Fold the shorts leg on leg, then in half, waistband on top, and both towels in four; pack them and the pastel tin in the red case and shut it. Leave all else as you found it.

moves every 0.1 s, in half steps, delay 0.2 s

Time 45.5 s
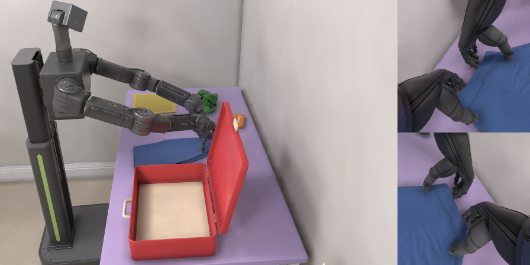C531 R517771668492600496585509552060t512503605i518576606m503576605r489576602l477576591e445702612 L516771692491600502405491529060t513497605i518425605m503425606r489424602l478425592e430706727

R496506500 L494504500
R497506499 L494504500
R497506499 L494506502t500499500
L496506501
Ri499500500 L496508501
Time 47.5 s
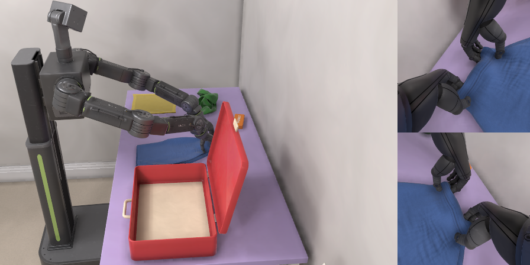C531 R514772666492600496585508552028t513521604i518562605m503561605r489562602l477563592e444703608 L512773693492600502405492529014t514470602i517445604m503443604r490443603l477441592e429708732

R489504494t500508499i500497500m500498500r500494500l500495500 L487504505t499500501i500501500m500501500r500505500l500505500
R489504494t502523493i499489497m501495498 L484504504t501487497i500507498m500503499
R489504494t503533486i499482495m501492497l500497500 L485506506t502475490i500515496m500507498r500504499l500504500
R489502494t504531484i499481494m500491497r500498500l500498500 L487504505t504470484i499518494m500509497
R489502494t502521489i499485495m500492498r500497500l500497500 L489502504t503477487i499516494m500508497r500503500l500502500
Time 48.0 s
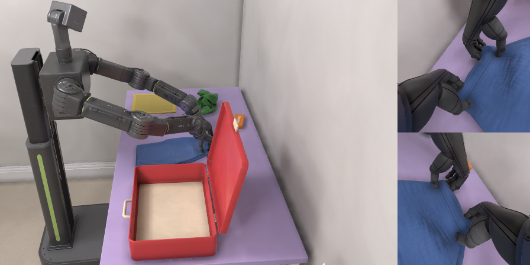C531 R512773665492600496585508552005t514537600i517554604m504555604r489555602l477557592e444703606 L510773693492600502405492529005t514464601i518447604m503445604r490446602l477445592e428708735

R489502494i499483495l500497500 L487504505i499517494m500507498r500503500l500503500
R490504491t502519489i500482494m500491497r500497500l500497500 L487504505t503481489m501508497r500503500
R491504493t502520489i500480493m500490497r500497500l500497500 L490504506i499519493r500503500l500502500
Rt502520488l500497500 Lt503480488i499520492m501509497r500503500l500502500
Ri499479493r500497500 Ll500502500
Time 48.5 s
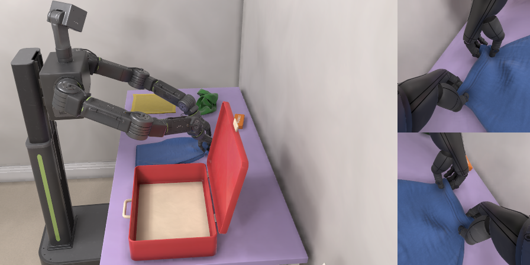C531 R511772664493600497585508552002t515540600i518556605m503554605r489551603l477553592e444702603 L509772693492600502405492529000t515458599i517446605m504447604r490449602l477448592e428709738

Rt502521487i499478492m501489496l500498500 Li500521492
R498506494 Lm500509496r500502499l500501500
Li500522492l500501500
Lm500509496
L496504506503498501500t503481488m500509496
Lr500502500l500501500
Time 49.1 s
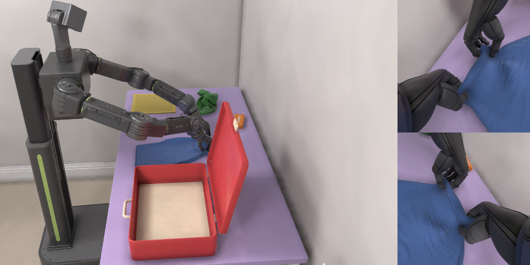C531 R510772665493600497585508552001t515541600i516556605m503553605r489549603l476550592e444702603 L508772693492600502405492529000t514457599i513446605m503448604r489451602l477451592e428709738

Lm501509496
Lt503480487i504522491
Rr500499500
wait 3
Li503523491
hold
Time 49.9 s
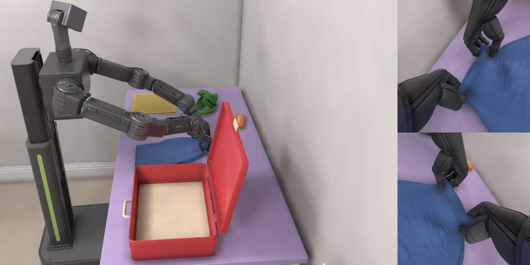C531 R510772665493600497585508553001t515541600i516556605m503553605r489548603l476550592e444702603 L508772693492600502405492529000t515457599i513446605m503449605r489453602l477452592e428709738

Lm500509496
Lm500509497r500501500l500501500
Lt498479487r500501500
Lr500501500
Lr500501500l500501500
